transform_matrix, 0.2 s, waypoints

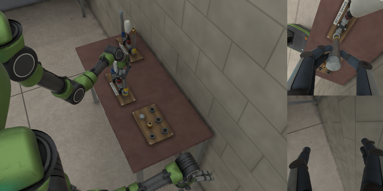R 582 -235 1008, 55 -11 -83, 82 -13 56, 126, tips 0 -75 146, 12 74 147, -12 74 147. L 560 540 981, -4 -3 -100, 91 41 -4, 16, tips 0 18 144, 12 -15 146, -12 -15 146. Base. Camera 214 -511 2129, 26 58 -78, 90 -43 -1
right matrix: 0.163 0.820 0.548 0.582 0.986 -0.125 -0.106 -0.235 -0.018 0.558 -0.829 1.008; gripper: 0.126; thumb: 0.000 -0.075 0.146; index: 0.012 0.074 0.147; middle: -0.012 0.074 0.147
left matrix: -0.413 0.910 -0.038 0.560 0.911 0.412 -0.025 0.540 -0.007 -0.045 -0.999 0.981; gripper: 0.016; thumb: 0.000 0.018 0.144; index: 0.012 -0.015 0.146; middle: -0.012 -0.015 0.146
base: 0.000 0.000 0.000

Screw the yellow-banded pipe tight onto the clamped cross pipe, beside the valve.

right matrix: 0.164 0.820 0.549 0.582 0.986 -0.126 -0.106 -0.235 -0.017 0.559 -0.829 1.008
left matrix: -0.424 0.905 -0.041 0.558 0.906 0.424 -0.020 0.546 0.000 -0.046 -0.999 0.980; gripper: 0.001; thumb: 0.000 -0.003 0.135; index: 0.012 0.002 0.138; middle: -0.012 0.004 0.138
